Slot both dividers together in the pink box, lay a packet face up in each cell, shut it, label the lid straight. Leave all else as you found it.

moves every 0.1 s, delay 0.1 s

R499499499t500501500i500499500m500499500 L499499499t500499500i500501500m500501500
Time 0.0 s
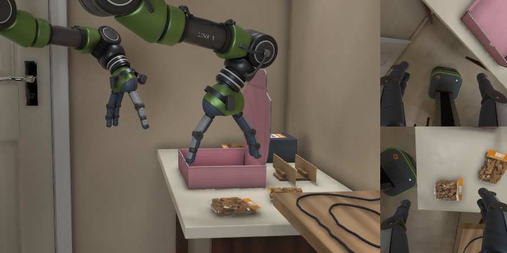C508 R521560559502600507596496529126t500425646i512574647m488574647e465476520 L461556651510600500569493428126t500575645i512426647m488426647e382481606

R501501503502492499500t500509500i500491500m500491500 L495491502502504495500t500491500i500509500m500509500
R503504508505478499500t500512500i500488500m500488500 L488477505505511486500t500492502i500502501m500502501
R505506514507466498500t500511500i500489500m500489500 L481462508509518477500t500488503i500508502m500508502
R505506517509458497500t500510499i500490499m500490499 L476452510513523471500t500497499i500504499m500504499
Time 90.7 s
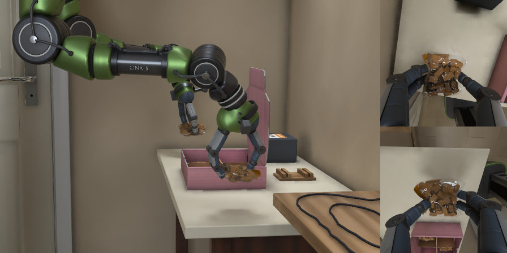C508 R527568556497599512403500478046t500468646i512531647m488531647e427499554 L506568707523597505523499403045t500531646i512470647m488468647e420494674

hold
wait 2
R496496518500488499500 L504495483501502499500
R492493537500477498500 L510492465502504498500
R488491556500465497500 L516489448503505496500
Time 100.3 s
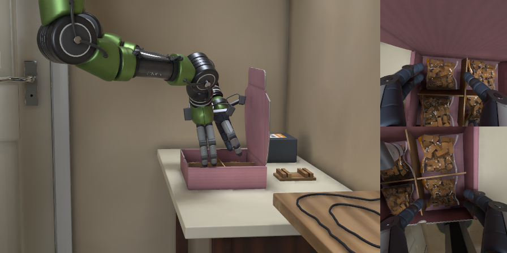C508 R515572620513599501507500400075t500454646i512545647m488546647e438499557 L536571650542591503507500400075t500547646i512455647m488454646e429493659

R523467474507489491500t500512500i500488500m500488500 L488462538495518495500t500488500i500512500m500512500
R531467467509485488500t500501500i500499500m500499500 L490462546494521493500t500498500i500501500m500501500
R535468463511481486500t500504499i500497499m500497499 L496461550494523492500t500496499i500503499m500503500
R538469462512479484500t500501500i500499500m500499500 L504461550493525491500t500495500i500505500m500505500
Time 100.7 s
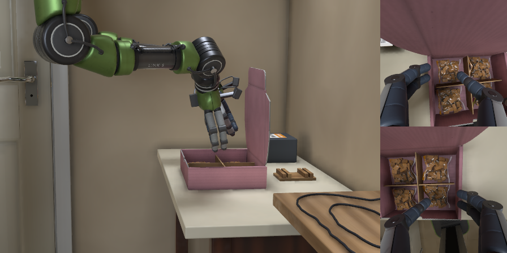C508 R522562613520598509518506402050t500466646i512533647m488533647e436499555 L533559660546588491490496401050t500534646i512467647m488467646e426494664

R539469463511477483500t500505500i500496500m500496500 L516460544495528489500i500505500m500505500
R542469466510475481500t500503500i500497500 L526461536496531487500t500499500i500500501m500501500
R545468472509474479500t500501500i500499500m500499500 L533465524499528486500t500496499i500503499m500503499
R546468480508474478500t500503500i500497500m500497500 L533472514501523487500t500499500i500502500m500502500
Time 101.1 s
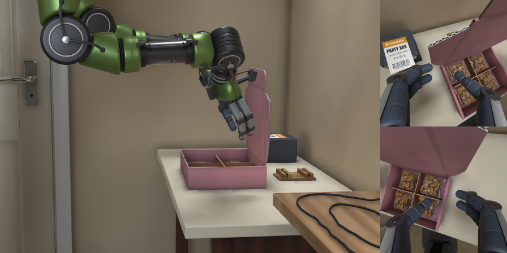C508 R535551601533590529544512411044t500470645i512531647m488531646e439499554 L537546675551581470459493409042t500530646i512470647m488470646e437487675

R543470490506477479500t500501500 L523482507502514491500
R535474497503481481500t500503500 L511490502
R522482501502488487500t500499500
Rt500499500
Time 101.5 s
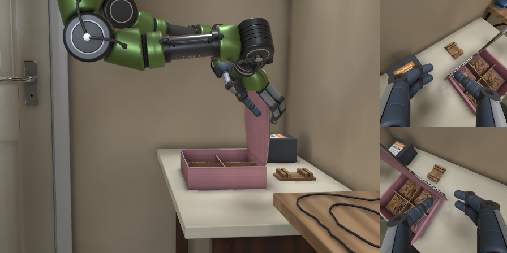C508 R550541597543578546569504428040t500471645i512528647m488529646e451498554 L546539678553575460440499420040t500529646i512472647m488472646e449478681

Rt500499500 L498499500500500500500
hold
hold
hold
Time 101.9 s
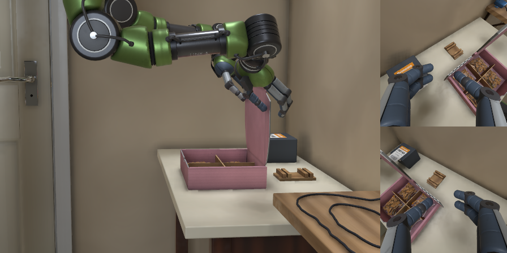C508 R553539597545575549573501432040t500471645i512528647m488528646e454497554 L546539678553575460440500420040t500529646i512472647m488472646e449478681

R497500507500500498500 L498499493500500498500
R495500515500501497500 L497499486500499497500
R494500525500501498500 L498499476500499498500
R496499529500503500500 L501498472500497500500
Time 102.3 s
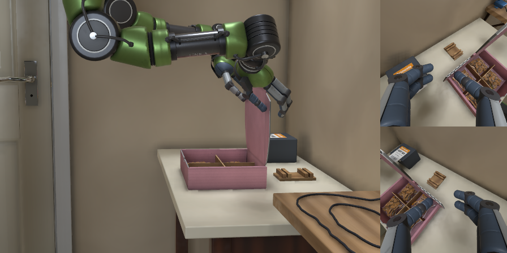C508 R553539599546574549573500431040t500471645i512528647m488528646e453497554 L546539677554574460440500420040t500529646i512472647m488472646e448479680

R496499526500511501500 L501499474500489501500
R495499519500522501500 L499500481500477501500
R493500510500532500500 L495500487500468500500
R490499505500538500500 L491498492499462499500
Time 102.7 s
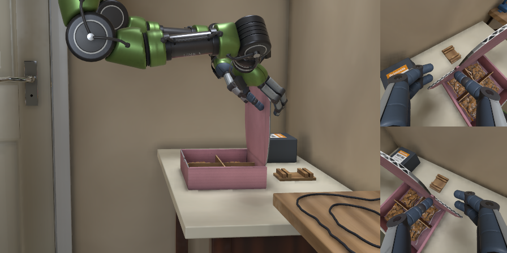C508 R552539608551575543565500424040t500471645i512528647m488528646e449498556 L547539669557575467449500414040t500529646i512472647m488472646e442485674

R488498504500541499500 L489498492499460499500
R488498506500542499500 L489498492499458499500
R488499511500542499500 L491498487500458499500
R489499516501541499500m500497499 L492499482500459499500t500501500
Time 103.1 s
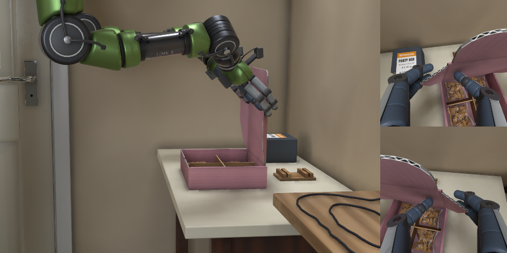C508 R549539609564575515525499403041t500471645i512528647m488530647e436499554 L544539667566575495492500400040t500528645i512472647m488470647e425494665

R490498524502532498500m500496499 L495498475500468499500m500503499
R492498528502522498500m500495499 L497498471499478499500m500505499
R495498523t500496501m500493499 L499498477499488499500t500504501
R497498512m500492498 L499499488t500505501m500508498
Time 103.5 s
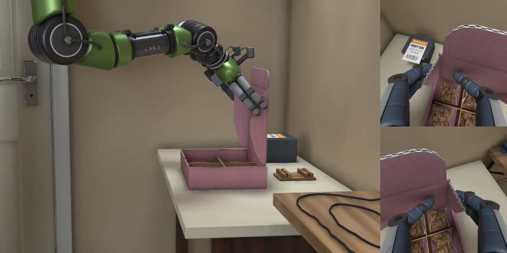C508 R546539614566574490486499401040t500474645i512528647m488533647e434499555 L542539661563575520530500405040t500527645i512472647m488467647e415497659

R499499497500501500500t500495501m500491498 L499499503500499500500m500509498
R501499486500497500500t500496501i500495499m500491498 L499500513501504500500i500504499m500509498
R504500479499488501500t500500501i500497499m500496499 L500500520501512500500t500501500i500503499m500504499
R506500478499480501500t500505499i500498499 L502500522501520500500t500495499i500502499
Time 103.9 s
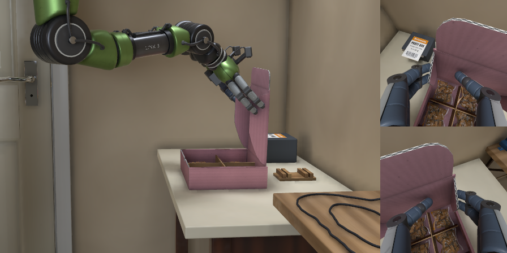C508 R546539616566574489483500401043t500469646i512529647m488529647e435499555 L542539660563575522534499406043t500531646i512471647m488471647e414497658

R507499482500476500500t500502499i500499500m500499500 L504499518500524500500t500498500i500501500m500501500
R507499488501477499500i500500501 L504499514500524500500i500499500
R504499493501484499500 L503499508499517500500i500499500
Rm500501500
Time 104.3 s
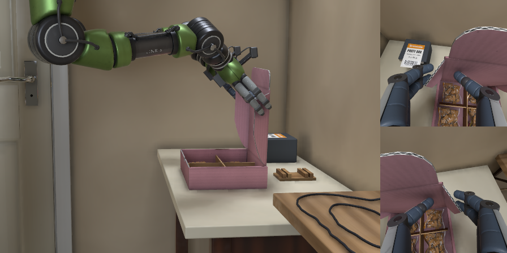C508 R548539610567574504507500400039t500472645i512528646m488527646e433500554 L543539665566574507510500401039t500529646i512473646m488472646e419496662

R499499499500497500500
Ri500500499
hold
Lm500499500
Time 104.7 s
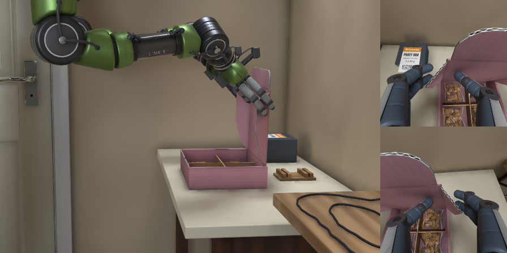C508 R548539609566574510514500401040t500471645i512528647m488528646e434500554 L543539666567574501502499400040t500529646i512472646m488473646e421495663

hold
R498499498 L497499501
R490499491 L488499507
R479499482 L476499513
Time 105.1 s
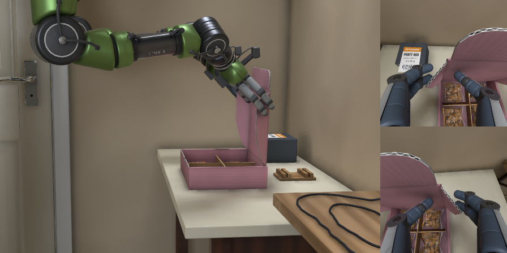C508 R548539609566574510514500401040t500471645i512528646m488528646e434500554 L543539667567575501502499400040t500529646i512472646m488472646e421495663

R470500475 L466499519501501499500
R465502476t500495500i500505500m500505500 L462495519502504498500t500504500i500496500m500496500
R462511490499499501500 L467486510506514496500t500505500i500495500m500495500
R461522510499498503500 L476476498510525492500
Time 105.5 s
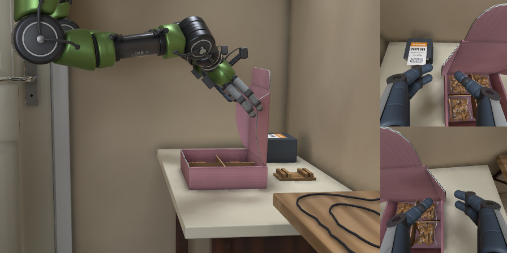C508 R539540602566574510515500401044t500469645i512530646m488530646e424499550 L533538672568574500500501400043t500531646i512470646m488470646e414497663

R461532527499497504500 L486468488513534489500
R461537537499497504500 L494464481514538486500
R460539541499496504500 L501462477514540483500
R460538542499496504500 L506462474513540481500
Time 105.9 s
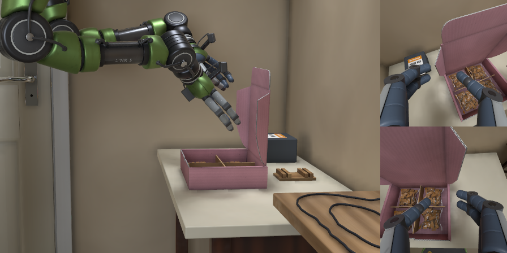C508 R526550610563577510517499402049t500467645i512533646m488533646e419498546 L528528668574565484464518408049t500534646i512467646m488467646e412498663

R460538542500496505500 L511464470512540479500
R461537542500496505500 L516468466511539478500
R464535538500496504500 L521476464512538477500
R469530533500497504500 L526485463514537476500
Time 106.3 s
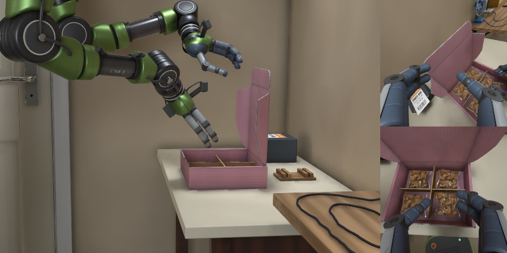C508 R513563625558580512522499402049t500467645i512533646m488533646e422498544 L532516658575551457435542436050t500534646i512467646m488467646e420496666

R479519521 L529497463516536475500
R489509511 L530506465517534473500
L529513469517530473500
L526516474516525475500
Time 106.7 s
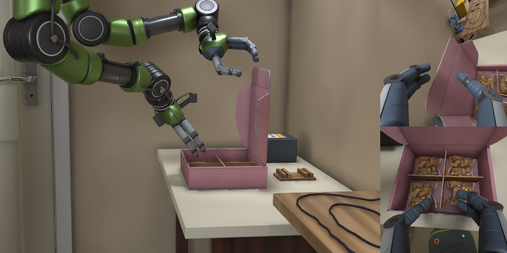C508 R507570632556582513523500403049t500467645i512533646m488533646e425499545 L542515645566539436433570474050t500534646i512467646m488467646e432491666

L517512483511516483500
L508506491506508491500
hold
hold
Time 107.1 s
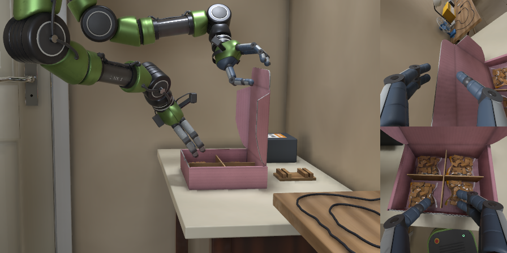C508 R507570632556582514524500403049t500467645i512533646m488533646e425499545 L548519639560535428445583495050t500534646i512467646m488467646e439488665

hold
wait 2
R499504499500499500500 L503505500500500501500
R499508499500498500500 L506512501500500503500
R499514499 L505522501
